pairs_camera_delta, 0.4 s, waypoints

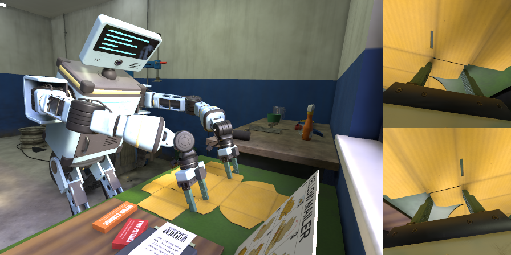R 26 245 677, 27 96 2, 53 -16 83, 72. L 188 208 931, 22 97 -5, 55 -8 83, 71. Base. Camera 375, 5 -98 -18

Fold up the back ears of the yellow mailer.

R: position x=+5 y=-6 z=+9 rotation rx=+1.8 ry=-0.7 rz=-0.4 grip=-1 | L: position x=-4 y=-3 z=-8 rotation rx=-1.7 ry=+0.4 rz=+1.1 grip=-1 | base forward=+0 left=+0 turn_left=+0.0
